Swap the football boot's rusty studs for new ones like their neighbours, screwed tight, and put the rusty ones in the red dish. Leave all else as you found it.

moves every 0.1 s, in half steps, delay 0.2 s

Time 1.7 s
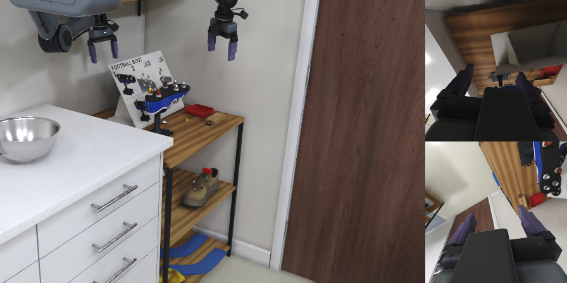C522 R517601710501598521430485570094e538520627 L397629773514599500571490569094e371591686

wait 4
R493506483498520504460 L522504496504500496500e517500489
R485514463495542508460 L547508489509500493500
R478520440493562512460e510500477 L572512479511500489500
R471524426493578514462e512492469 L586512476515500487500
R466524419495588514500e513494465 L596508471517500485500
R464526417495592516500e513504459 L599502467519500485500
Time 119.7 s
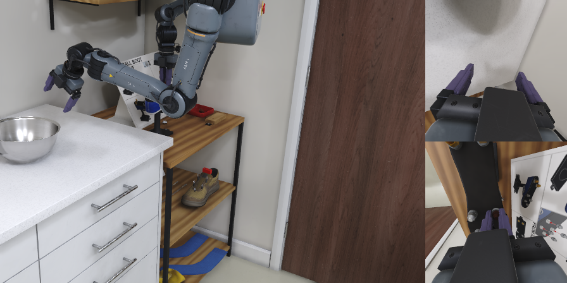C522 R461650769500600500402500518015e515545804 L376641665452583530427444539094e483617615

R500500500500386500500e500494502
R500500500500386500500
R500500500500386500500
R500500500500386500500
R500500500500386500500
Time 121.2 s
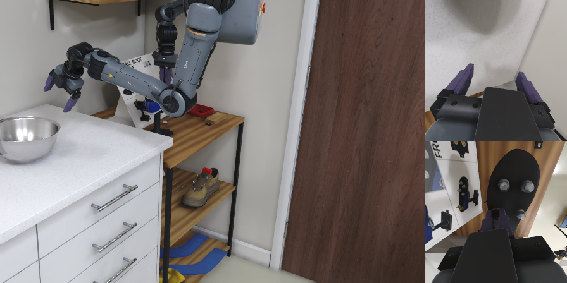C522 R461650769500600500600500496015e515544804 L376641665452583530427444539094e483617615

hold
R500500500500496500500
hold
hold
R500500500500500500512
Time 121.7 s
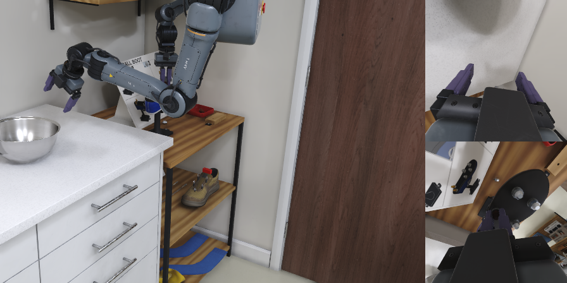C522 R461650769500600500597500525015e515544804 L376641665452583530427444539094e483617615

hold
hold
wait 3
R500500500500508500500
R500500500500550500500
R500500500500592500500
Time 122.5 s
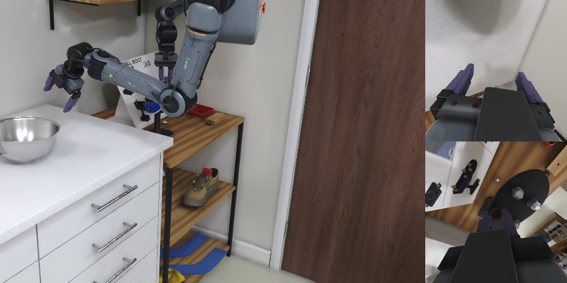C522 R461650769500600500597500524027e515544804 L376641665452583530427444539094e483617615

R500500502500610500500
R500500502500614500500e498494502
R502500500500614500500
R498498500500614500500
R502500498500614500500
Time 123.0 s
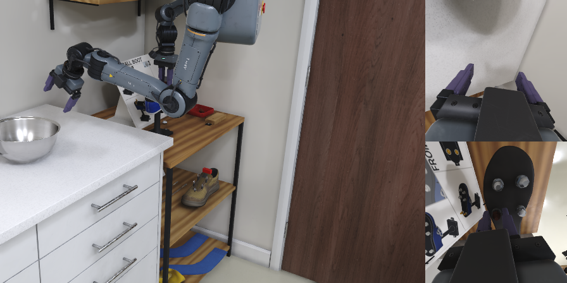C522 R462650769500600500579500439027e515544804 L376641665452583530427444539094e483617615

R500500500500614500500
R500500500500614500500
R500500500500614500500
R500500500500614500500
R500500500500614500500
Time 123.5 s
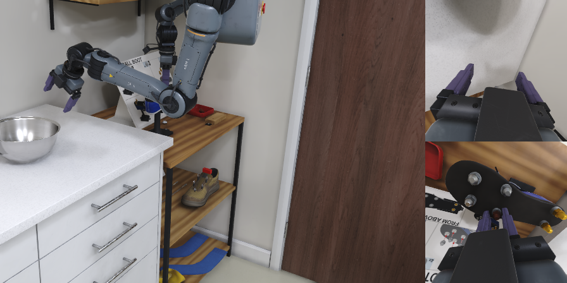C522 R461650769500600500482500402027e515545804 L376641665452583530427444539094e483617615

R500500500500614500500
R500500500500614500500
R500500500500614500500e494496500
R500500500500614500500
R498500500500614500500
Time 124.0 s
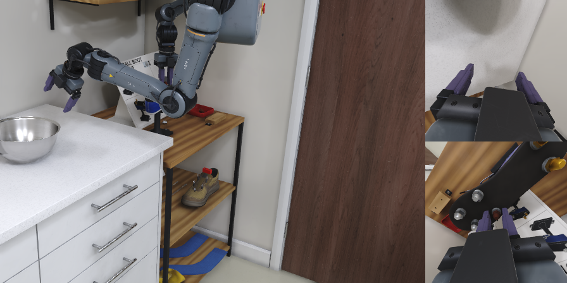C522 R462650769500600500405500470027e515545804 L376641665452583530427444539094e483617615

R502500500498614500500
R500500500500614500500
R500500500500614498500
R498500500500614500500
R500500500500614500500
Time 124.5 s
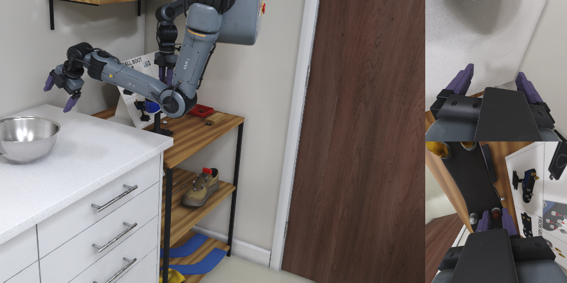C522 R462650769500600500429500571027e516545804 L376641665452583530427444539094e483617615

R502500500500614500500
R500500500500606500473
R500500500500566500500
R500500500498524500500
R500500500
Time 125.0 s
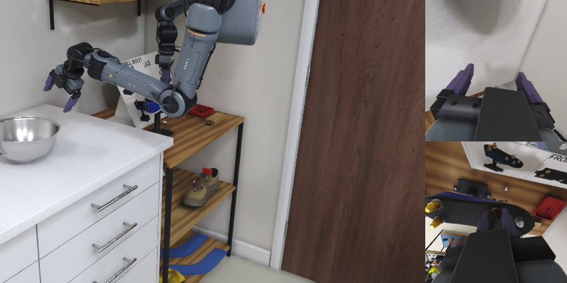C522 R462650769500600500523500597027e516546804 L376641665452583530427444539094e483617615

hold
hold
R500500500500492500500
R500500500500450500500e496496500
R500500500500408500500
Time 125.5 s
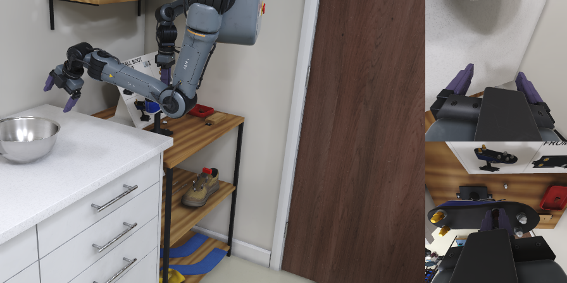C522 R462650769500600500527500596015e516546804 L376641665452583530427444539094e483617615

R500500500500390500500
R500500500500386500500
R500500500500386500500
R500500500500386500500
R500500500500386500500
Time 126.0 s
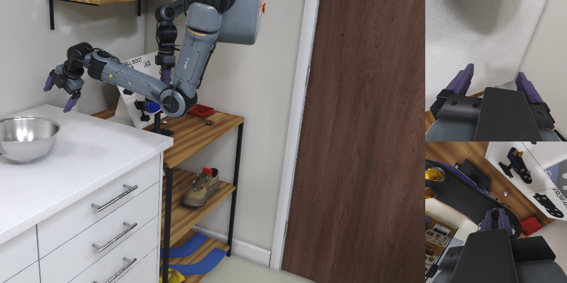C522 R462650769500600500441500581015e516545804 L376641665452583530427444539094e483617615

R500500500500386500500e498494502
R500500500500386500500
R500500500500386500500
R500500500500386500500
R500500500500386500500
